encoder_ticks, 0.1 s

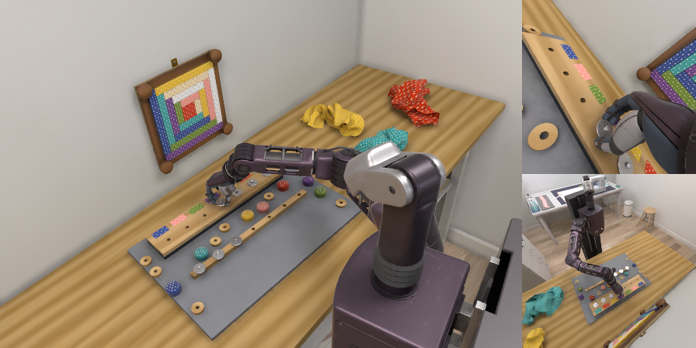R joints 68 48 -65 79 59 -60 23, 627 -256 49, 1 0 -100, 99 12 1, 27, tips 13 19 105, 20 58 105, 5 59 105, -8 34 50, -18 34 45. Torso joints 596. Base. Camera -37 399 881, 47 -62 -63, -83 -55 -9
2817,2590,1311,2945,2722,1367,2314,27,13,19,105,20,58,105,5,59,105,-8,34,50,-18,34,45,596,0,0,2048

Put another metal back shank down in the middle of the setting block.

2816,2591,1312,2942,2728,1370,2304,13,12,20,105,20,57,105,5,58,105,-8,35,50,-18,34,45,596,0,0,2048
